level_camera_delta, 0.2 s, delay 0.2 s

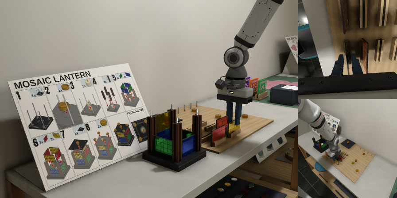R 288 361 1099, 0 100 0, -74 0 67, 18. Camera 423, -1 24 97, 100 2 0

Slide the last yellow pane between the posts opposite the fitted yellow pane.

R500509499500500500500
